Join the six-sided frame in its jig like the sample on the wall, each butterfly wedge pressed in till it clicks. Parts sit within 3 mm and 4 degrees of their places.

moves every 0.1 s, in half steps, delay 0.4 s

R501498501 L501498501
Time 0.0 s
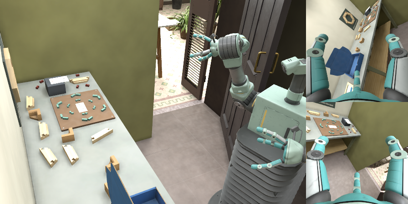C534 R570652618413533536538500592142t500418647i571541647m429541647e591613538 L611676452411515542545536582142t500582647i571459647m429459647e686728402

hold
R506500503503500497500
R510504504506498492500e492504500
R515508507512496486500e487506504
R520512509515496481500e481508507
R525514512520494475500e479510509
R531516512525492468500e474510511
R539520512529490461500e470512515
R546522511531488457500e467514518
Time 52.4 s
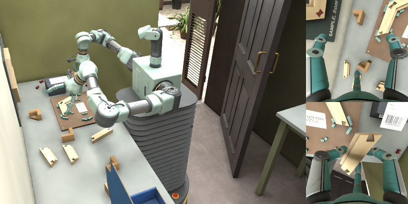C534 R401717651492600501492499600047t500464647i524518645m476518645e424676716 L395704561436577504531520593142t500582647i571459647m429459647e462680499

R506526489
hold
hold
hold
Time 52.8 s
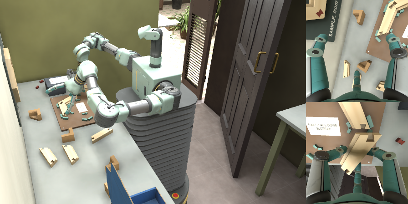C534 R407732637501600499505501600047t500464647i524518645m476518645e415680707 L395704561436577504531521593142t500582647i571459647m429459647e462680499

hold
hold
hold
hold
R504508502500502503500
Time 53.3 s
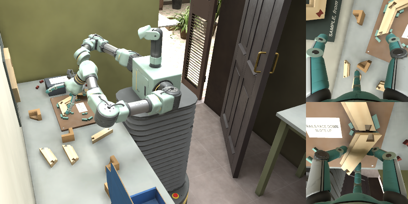C534 R407735636501600498506502600047t500464647i524518645m476518645e415681706 L395704561436577504531521593142t500582647i571459647m429459647e462680499

R506516500
R506522500500502503500
R504520499
R501516499
R500510497
R500510497
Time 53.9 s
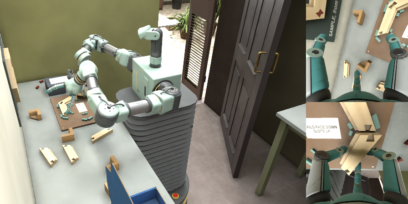C534 R408737636500600498507502600047t500464647i524518645m476518645e415682707 L395704561436577504531520593142t500582647i571459647m429459647e462680499

R500512497
R501516499
R501516499
R501512499
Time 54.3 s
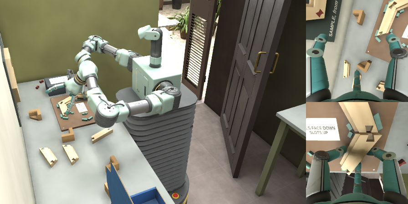C534 R407740636500600498507502600047t500464647i524518645m476518645e415684707 L395704561436577504531520593142t500582647i571459647m429459647e462680499

R501506499
hold
hold
R504498499t500509498i497495499m504495499
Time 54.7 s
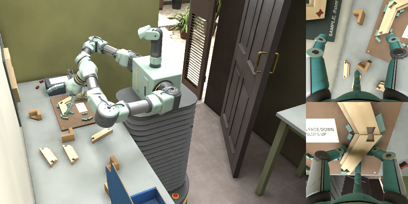C534 R407744635500600498507502600047t500464647i524517645m477518645e414685707 L395704561436577504531520593142t500582647i571459647m429459647e462680499

Rt500503500i499498500m501498500
Rt500499500i501500500m499500500
R503498500t500498500i502501500m498501500
Rt500497500i503501500m497501500
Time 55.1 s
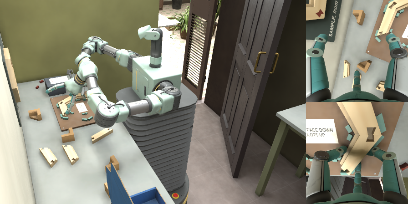C534 R407744635500600498507502600047t500464647i524518645m477518645e414685706 L395704561436577504531521593142t500582647i571459647m429459647e462680499

Rm497501500
Ri502501500
Rt500500499i502501500m498501500
Rt500501500
Rm498501500
Rt500501500i501501500
hold
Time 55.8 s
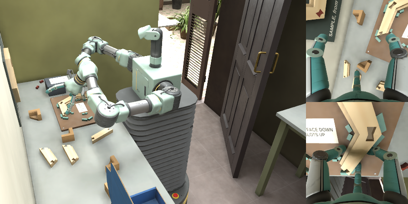C534 R407744635500600498507502600054t500461647i527519645m474519645e414685707 L395704561436577504531520593142t500582647i571459647m429459647e462680499

hold
R503492500t500496500i507503501m492503501 L506490494t500495500i495503500m505503500
R503488500t500489500i516507501m482507501 L507486487t500488500i489506500m511506500
R503480500i520508501m478507501 L512496466496504493500t500488500i490506500m510506500
R501476499i520507501m478507501 L518516444490510487500t500490500i491505500m509505500
R501464499i520506501m478506501 L522538424484516480500t500494500i491506500m509506500
R499446499i522506500m476506500 L528550416478522480500t500495500i490506500m510506500
R490432504500500508500i509502500m491502500 L531558410475524480500t500495500i490505500m510505500
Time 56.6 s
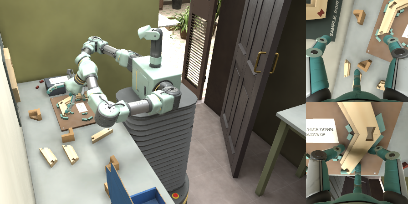C534 R407743635500600498507502600065t500455647i532522645m469522645e414685707 L395702560436577504531521593131t500574647i563463647m437463647e463679499

R477418508501502516500i495498500m506498500 L532562406472526482500t500494500i490505500m510505500e545520452
R461406515501502527500i491496501m510497501 L531562405474528481500t500493500i491505500m509505500
R449398519501500533500i492497500m509497500 L529560409477528478500t500492500i496502500m504502500
R439394522501500535500m505498500e520452512 L525552416482526473500t500491500i497502500m503502500
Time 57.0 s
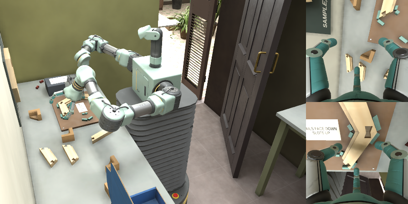C534 R407737635500600498507502600095t500451647i551528646m447528646e414683706 L399710547446584502543526587108t500565647i552470647m448470647e468679492

R434394524502500537500 L522546427489524469500t500491500
R433394525500502538500 L519540435494522464500t500494500i487508498m513508498
R433396525502502540500 L517536440497520462500t500501500i499501500m501501500
R433394522500500538500 L516534444498520460500t500494499i494503499m506503499
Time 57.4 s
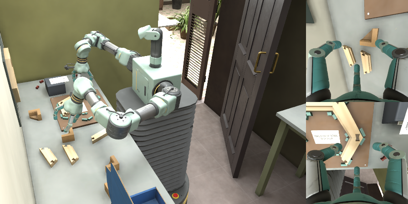C534 R399721638484599497507504600084t500451647i544525647m456525647e416677708 L404721531456590497560532574089t500556647i544474647m456474647e476682484

R433396522502500537500 L516534447500518462500t500499500i506497501m494497501
R437400521502500537500 L514534448501518466500i504498500m496498500
R443410521502500534500 L514534451502516470500t500502500
R457428516501500524500 L512532461502512479500
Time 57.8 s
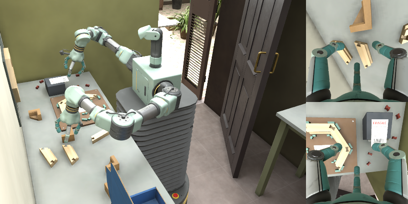C534 R384700643459591498506505600083t500451647i543525646m457524646e421668710 L408730518480598498576517562076t500550647i538478646m462478646e479681482

R471448511 L511528473
R486472505 L507518487
hold
hold
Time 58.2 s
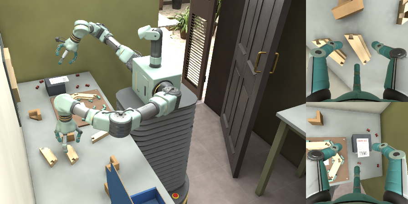C534 R374686646444583498505506600083t500451647i543525646m457524646e422664710 L410735510497600500583502555081t500549647i542476647m458476647e478680483

hold
hold
hold
hold
